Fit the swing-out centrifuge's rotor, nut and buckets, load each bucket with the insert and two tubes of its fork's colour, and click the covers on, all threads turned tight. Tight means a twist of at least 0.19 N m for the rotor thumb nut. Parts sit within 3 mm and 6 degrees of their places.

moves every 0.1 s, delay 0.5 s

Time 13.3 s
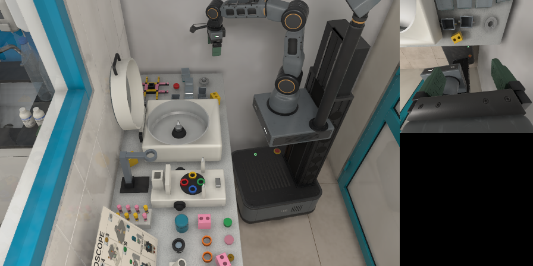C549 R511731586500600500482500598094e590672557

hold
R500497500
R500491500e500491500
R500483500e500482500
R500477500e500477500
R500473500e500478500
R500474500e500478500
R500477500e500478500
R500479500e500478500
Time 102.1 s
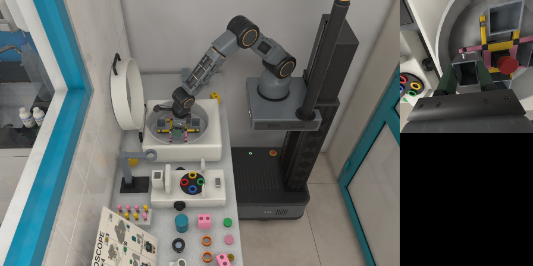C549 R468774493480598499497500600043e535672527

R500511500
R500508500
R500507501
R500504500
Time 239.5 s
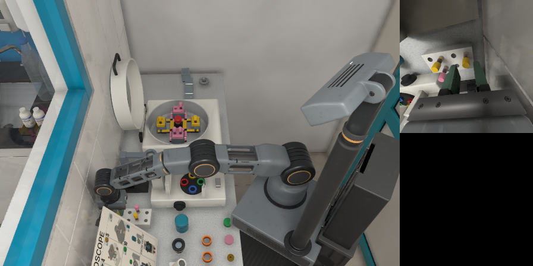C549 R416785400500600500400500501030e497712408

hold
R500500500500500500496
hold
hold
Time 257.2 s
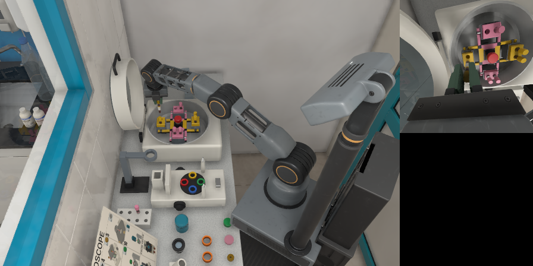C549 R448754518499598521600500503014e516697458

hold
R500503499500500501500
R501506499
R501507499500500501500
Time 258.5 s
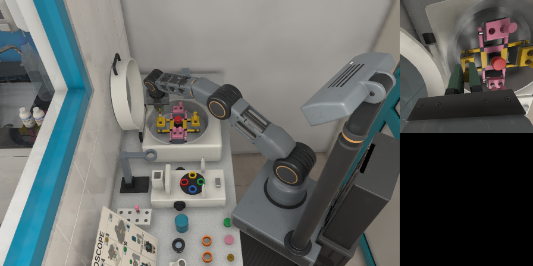C549 R448764518498598521600501503014e516698458

R500505500
hold
hold
hold
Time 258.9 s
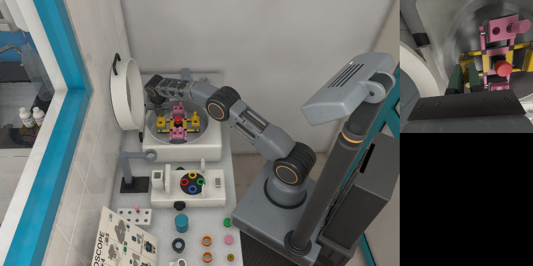C549 R448771518498598521600501503014e515701459

R500501500500500500511
hold
hold
hold
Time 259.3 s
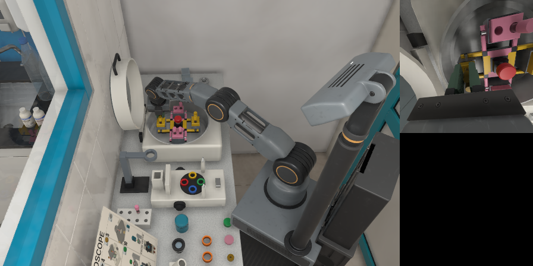C549 R448773518498598521600501503014e515701459

hold
hold
hold
hold
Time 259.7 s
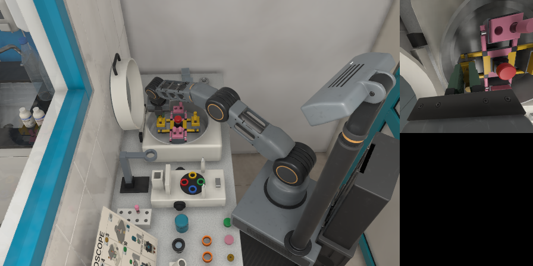C549 R448773518498598521600501503022e515702459

hold
R500490500
R500478500
R500463500
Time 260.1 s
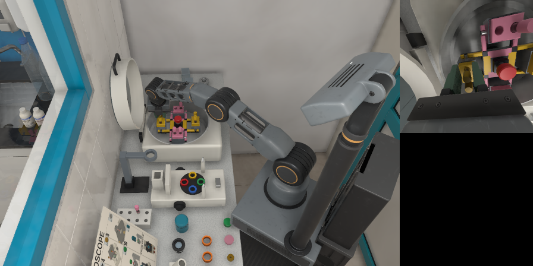C549 R448773518498598521600501503025e515701459

R500453499500500500505
R501445493500499500500
R502444483500497500500
R504453466499494500500
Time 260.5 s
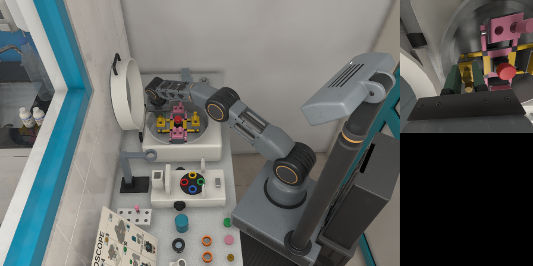C549 R448770518498598521600502503025e515700459

R507467451499491499500
R509486441499489499500
R509499437499489499500
R508506435499489499500
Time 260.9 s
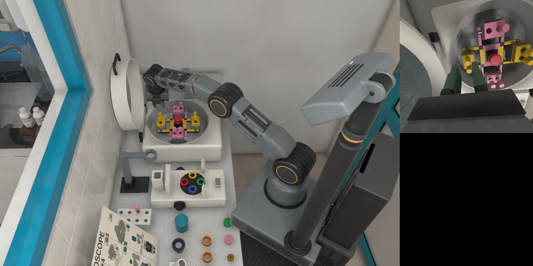C549 R448747515497598521600502505030e518690455

R506507435500488500500
R502508435500488500500
R498508436499488500500
R493508436499488499500
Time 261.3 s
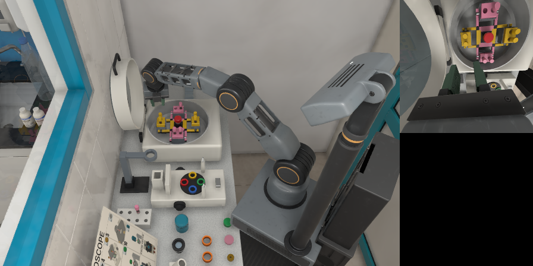C549 R451738495495598520598501517030e526671441

R489508437499487499500
R483508438500487500500
R478509439500487500500
R474510440500487500500
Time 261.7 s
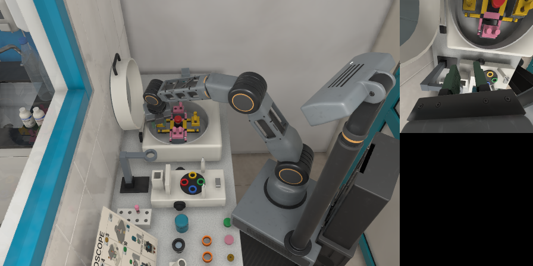C549 R452741467492598519594501534030e531663429

R473513443500487500500
R474523448500488501500
R476534454499490501500
R482546466499493500500
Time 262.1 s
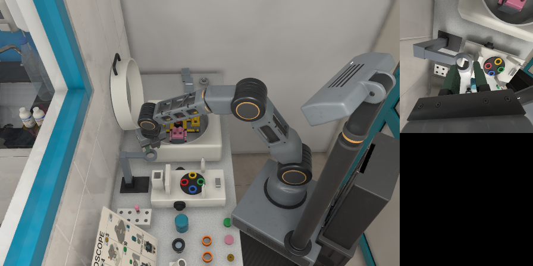C549 R446745440489598517586500551030e528664420

R489552480500495500500
R495549492
R499542498
R500530500
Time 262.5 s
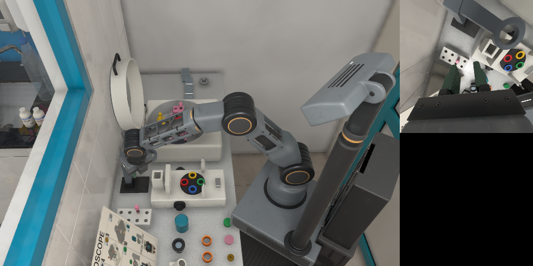C549 R435752417486598516575500566030e518672412

R500520500
R500509501
hold
hold
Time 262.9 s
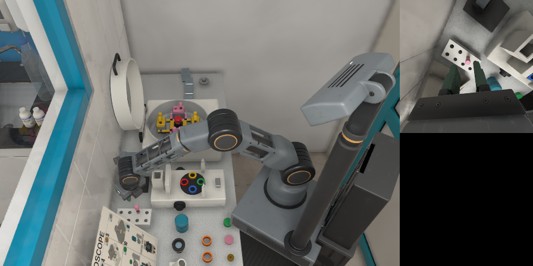C549 R430773409486598515571500570030e510682409

hold
R500506500
R500512501
R500517501
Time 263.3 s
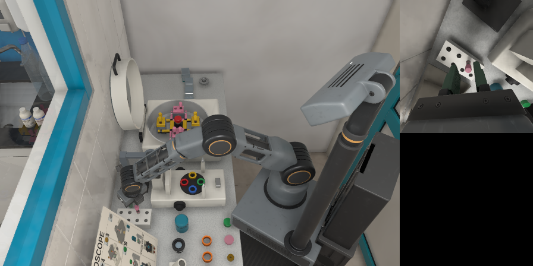C549 R430780409485598515571500570030e508685409

R500518500
R500516500
R501513500
R500507500
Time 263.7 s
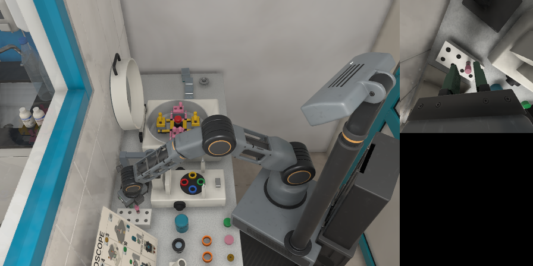C549 R430782409485598514571500570030e507686409

hold
R500500500
R501500500500500500496
hold
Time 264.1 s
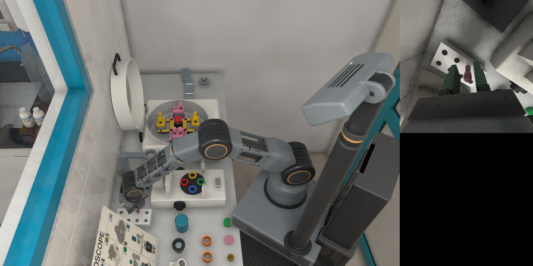C549 R430789409485598515571500570030e505690409

R500500500
hold
R500500500500500500496
hold
R500500500500500500496
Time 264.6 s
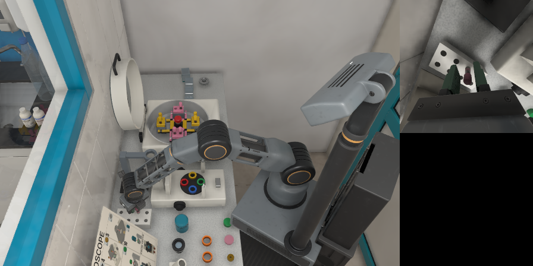C549 R430790409485598515571500570030e505690409

hold
R500500501500500500496
hold
R500500500500500500496
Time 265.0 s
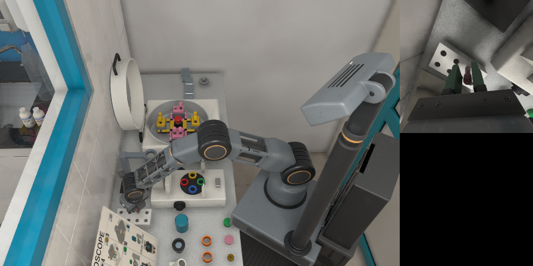C549 R430790409485598515571500570023e505690409

hold
R500500500500500500496
hold
hold
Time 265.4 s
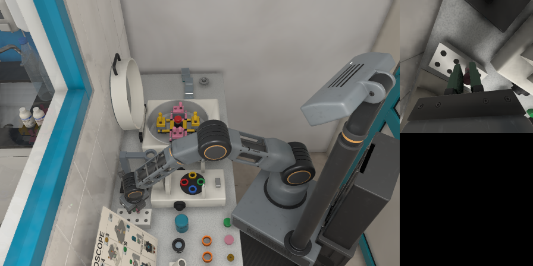C549 R430790409485598515571500570016e505690409

R500491500
R500482500
R500476500
R500473500
R500466500
R501457501
R503448504
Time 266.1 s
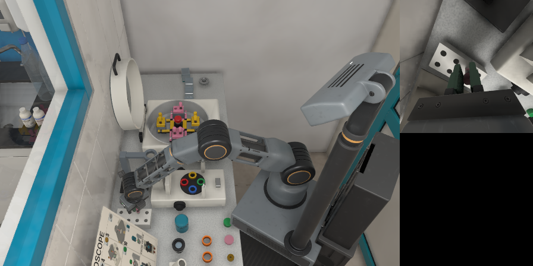C549 R430788409485598515571500570016e506688409

R508443509500499500500
R520451520500496500500
R533462532500493499500
R542478541500491499500
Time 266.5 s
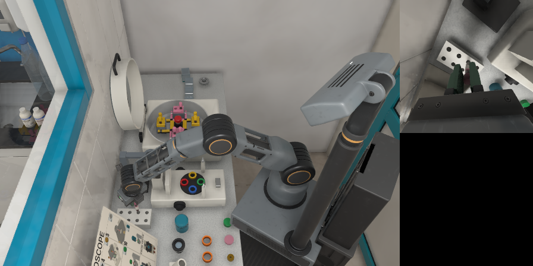C549 R430775409485598515571500570016e511681409

R544489544500491499500
R545496546500491499500
R545497547500491499500
R541498550500490499500
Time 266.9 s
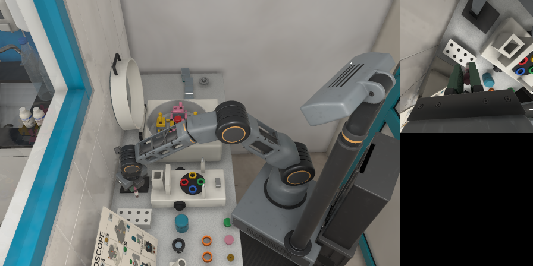C549 R439751417484598514567501574016e523667413

R535498554500490499500
R528498558500490500500
R521498561500490500500
R513498564500490499500
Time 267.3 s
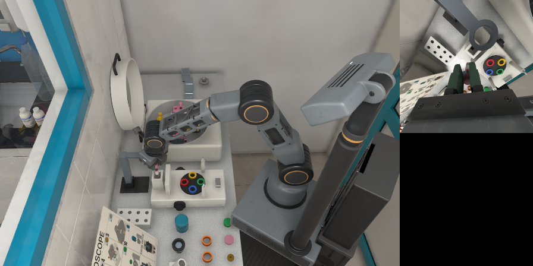C549 R456748434483598511558501582016e539657420

R505499565500491499500
R497499566501491500500
R491499566501491501500
R487499564501492501500
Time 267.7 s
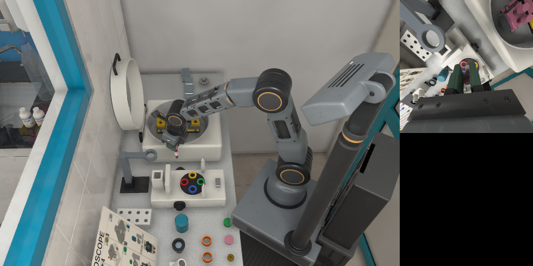C549 R471747460482598508543501590016e547655427

R484499563500492500500
R483499563500492500500
R482501563501492501500
R483506560501493501500
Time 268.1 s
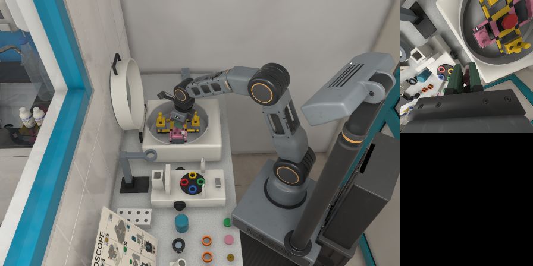C549 R472746484481598506532501595016e542660439

R484512555501494501500
R488521542501495501500
R492527528501496500500
R495525514
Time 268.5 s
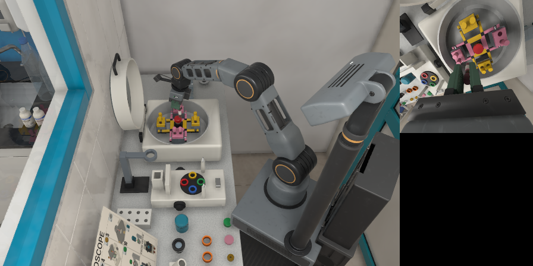C549 R466745511480598503520501598016e533674455

R498519505
R499511501
R500504500
hold
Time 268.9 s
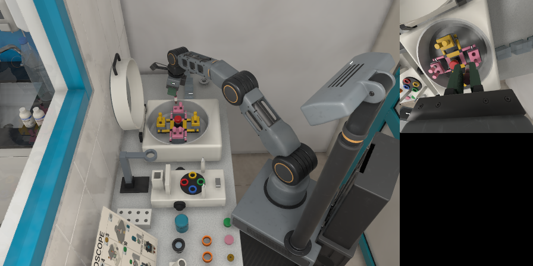C549 R462751531479598502511501599016e527694468

hold
R500502500
R499505499501500501500
R499508499
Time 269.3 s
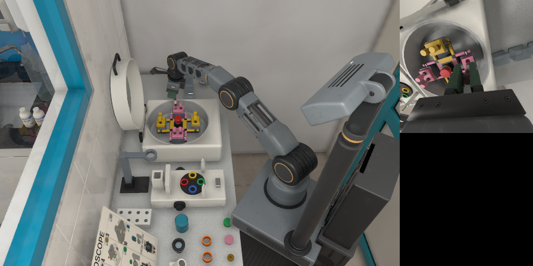C549 R461758534480598502511500599016e526698470

R500508499
R500511499
R500512500
R500515500
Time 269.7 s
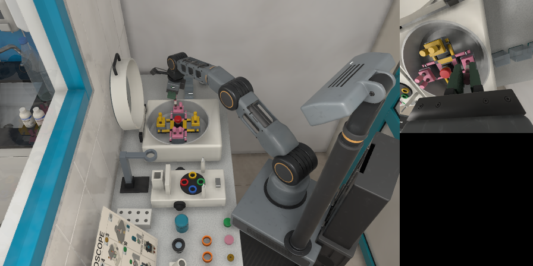C549 R461759534479598503511499599016e526698469

R500517500
R500517500
R500515500
R500511500
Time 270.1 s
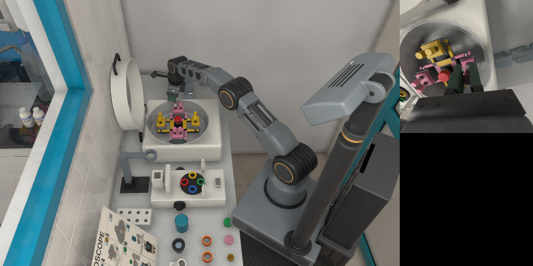C549 R461764533479598503511499599016e526698470

R500509500
R500505500
hold
hold
